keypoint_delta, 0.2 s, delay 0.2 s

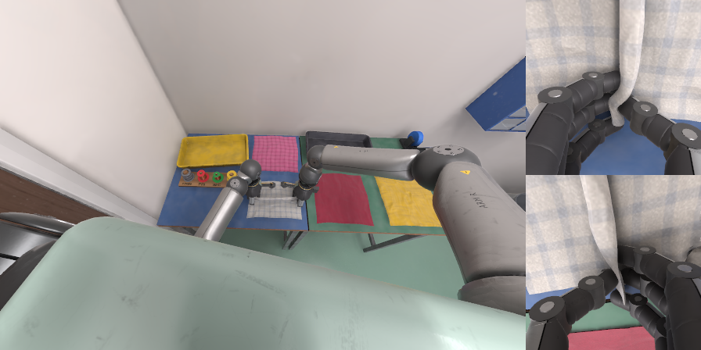R 167 759 329, -1 100 0, 12 0 99, 0, tips 0 -5 142, 23 8 145, 0 14 146, -23 3 144. L -45 759 344, -1 100 0, -8 0 -100, 1, tips 0 12 142, 23 0 145, 0 -6 146, -23 5 145. Base. Camera 777, 0 85 52, 100 0 0

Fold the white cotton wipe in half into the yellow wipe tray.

R499450495502499508502499499t500504498i500498500m500494498r500499500 L500450502502501510502500501t500496499i500502499m500506498r500501500 B500500500
